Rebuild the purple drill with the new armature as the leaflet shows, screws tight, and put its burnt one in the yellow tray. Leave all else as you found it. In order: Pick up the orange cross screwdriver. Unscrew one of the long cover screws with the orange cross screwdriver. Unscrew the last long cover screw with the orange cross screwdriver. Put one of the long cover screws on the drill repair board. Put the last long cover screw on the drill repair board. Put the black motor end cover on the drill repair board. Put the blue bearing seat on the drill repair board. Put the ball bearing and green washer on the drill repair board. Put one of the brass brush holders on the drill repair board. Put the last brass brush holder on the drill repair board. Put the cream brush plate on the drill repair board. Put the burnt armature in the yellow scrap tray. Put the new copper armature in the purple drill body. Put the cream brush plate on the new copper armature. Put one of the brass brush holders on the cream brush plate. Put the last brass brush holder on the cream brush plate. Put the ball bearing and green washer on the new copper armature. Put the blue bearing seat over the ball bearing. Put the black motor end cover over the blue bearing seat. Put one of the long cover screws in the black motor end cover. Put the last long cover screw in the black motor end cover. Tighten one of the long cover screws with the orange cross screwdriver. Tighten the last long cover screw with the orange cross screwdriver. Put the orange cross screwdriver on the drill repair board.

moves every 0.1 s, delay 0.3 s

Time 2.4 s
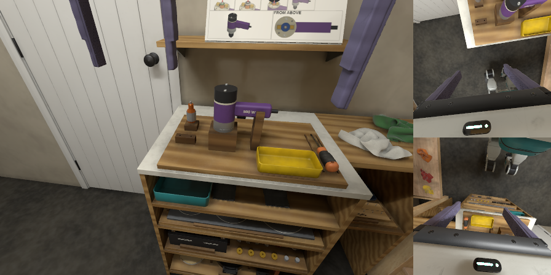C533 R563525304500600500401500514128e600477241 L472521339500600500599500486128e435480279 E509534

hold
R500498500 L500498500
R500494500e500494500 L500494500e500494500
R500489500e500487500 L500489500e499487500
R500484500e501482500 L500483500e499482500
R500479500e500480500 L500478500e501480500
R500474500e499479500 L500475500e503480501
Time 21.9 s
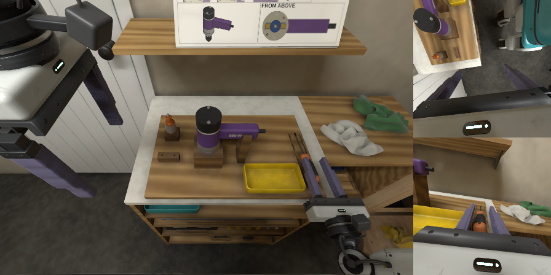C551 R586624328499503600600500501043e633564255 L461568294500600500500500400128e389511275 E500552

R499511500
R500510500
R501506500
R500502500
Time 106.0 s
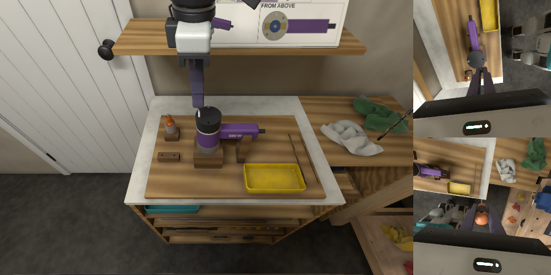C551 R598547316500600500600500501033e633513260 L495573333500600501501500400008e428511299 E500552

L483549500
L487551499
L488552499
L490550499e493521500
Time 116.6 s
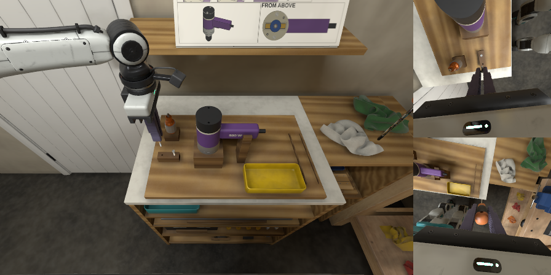C551 R598546316500600500600500501033e633513259 L468612334500600499501499400008e407531294 E500552

L500506500
hold
hold
hold
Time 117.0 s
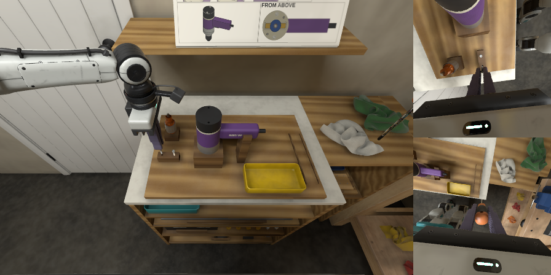C551 R598546316500600500600500501033e633513259 L468619334500600500501500400008e407534294 E500552

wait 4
L500500499
L500501499
L500503499
L500505500
L500506500
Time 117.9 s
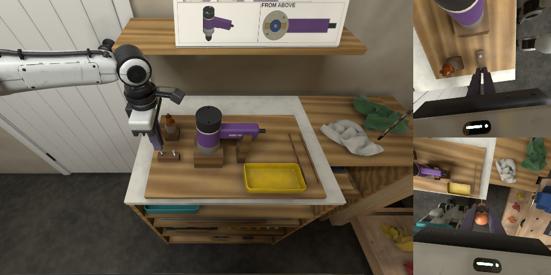C551 R598546316500600500600500501033e633513259 L468619334500600500501500400008e407534294 E500552

L500505500
L500505500
L500505500
L500505500
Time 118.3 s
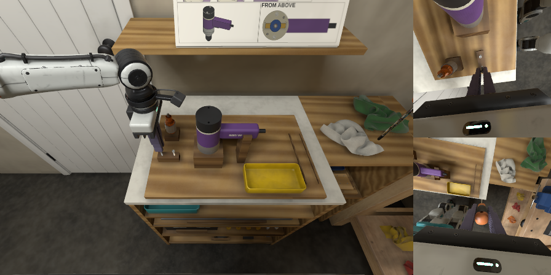C551 R598546316500600500600500501033e633513259 L468621334500600500501500400008e407535294 E500552

L500505500
L500506500
L500505500
L500505500
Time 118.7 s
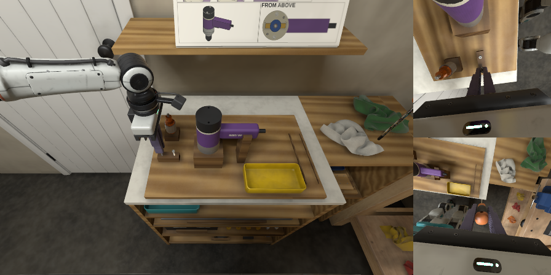C551 R598546316500600500600500501033e633513259 L468623334500600500501500400008e407537294 E500552

L500505500
L500505500
L499504500
hold
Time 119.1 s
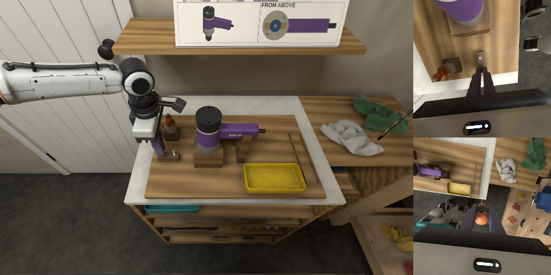C551 R598546316500600500600500501033e633513259 L468626334500600500501500400008e408538295 E500552

L500500500
hold
hold
hold
hold
